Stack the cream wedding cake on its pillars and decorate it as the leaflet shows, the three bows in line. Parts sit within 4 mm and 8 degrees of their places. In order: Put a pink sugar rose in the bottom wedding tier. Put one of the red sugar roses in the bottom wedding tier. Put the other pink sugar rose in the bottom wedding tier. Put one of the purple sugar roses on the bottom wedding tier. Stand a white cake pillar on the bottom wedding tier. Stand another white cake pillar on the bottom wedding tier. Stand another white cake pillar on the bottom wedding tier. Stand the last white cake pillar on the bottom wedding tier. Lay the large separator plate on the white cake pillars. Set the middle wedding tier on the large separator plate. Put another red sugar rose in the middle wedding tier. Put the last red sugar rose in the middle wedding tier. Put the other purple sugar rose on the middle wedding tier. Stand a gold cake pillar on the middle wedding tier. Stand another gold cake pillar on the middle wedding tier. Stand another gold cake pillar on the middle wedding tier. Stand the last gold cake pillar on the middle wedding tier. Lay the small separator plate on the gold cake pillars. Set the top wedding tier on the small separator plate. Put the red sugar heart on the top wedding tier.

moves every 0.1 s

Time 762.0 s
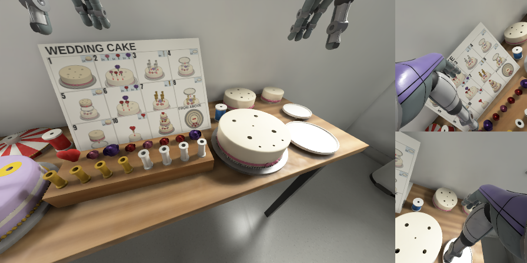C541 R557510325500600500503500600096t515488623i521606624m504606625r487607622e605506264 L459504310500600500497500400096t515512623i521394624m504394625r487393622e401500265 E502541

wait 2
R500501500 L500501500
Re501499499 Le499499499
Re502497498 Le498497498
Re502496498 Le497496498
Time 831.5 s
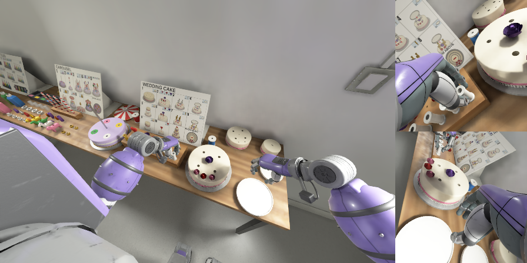C548 R564627300500600500436500577038t515521624i524573625m506573625r490540566e603588214 L473640333500600500447500415015t515469625i524440626m507439626r490460567e425604248 E520548

Lt501495499i499503499m500502499r500500499
Lt501490497i499505498m499502498r500500497
Lt501488497
L500499500t501490497m500503498r500500497
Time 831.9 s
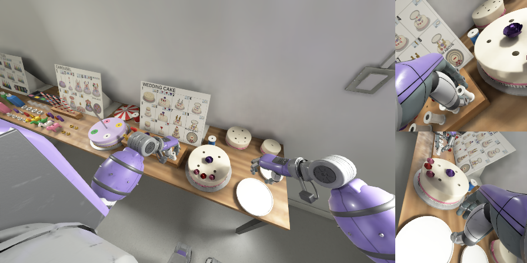C548 R564627300500600500436500577038t515521624i524573625m506573625r490540566e603588214 L473640333500600500447500415014t514469624i524440626m506440626r490460564e425604248 E520548

L500491500m500504498r500500497
L500482500i499506498r500500497
L500474500r500500497
L500468500r500500497
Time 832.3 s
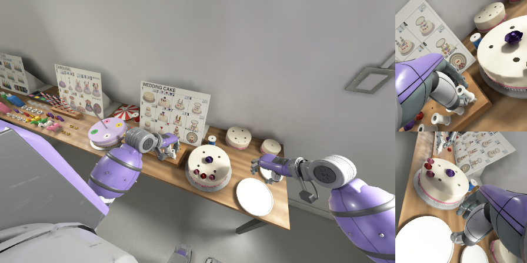C548 R564627300500600500436500577038t515521624i524573625m506573625r490540566e603588214 L473633333500600500448500415013t514468624i524441626m506440625r490459560e424604250 E520548

L502462501t502490497e501498517
L506459501r500499497
L515461502t502488497i498506498m500505498
L525467504i498507498
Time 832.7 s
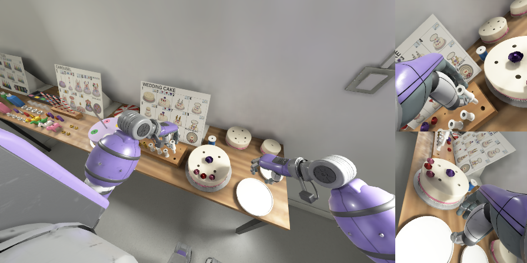C548 R564627300500600500436500577038t515521624i524573625m506573625r490540566e604588214 L477616333500600500447500415013t515468624i524440626m506440625r490459557e426603260 E520548

L536478506r499499499
L543493506500501500500
L547503506
L547510507
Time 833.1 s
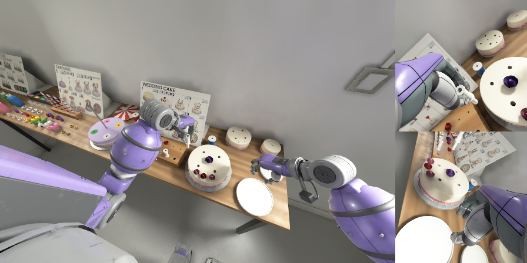C548 R564627300500600500436500577038t515521624i524573625m506573625r490540566e603588214 L495611336499600500447500415013t515468624i524440626m506440625r489458556e438603271 E520548

L542516506
L536521505
L523521503
L510517501
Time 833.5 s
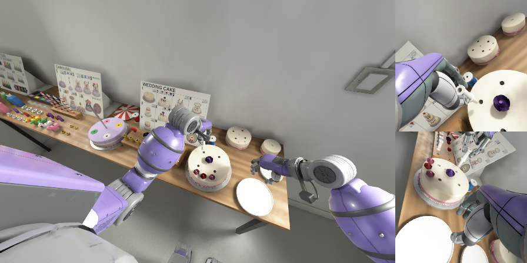C548 R564627300500600500436500577038t515521624i524573625m506573625r490540566e603588214 L510619338499600500447500415013t515468624i524440626m506440625r489458556e448605272 E520548

L502510500
hold
hold
L500500500
hold
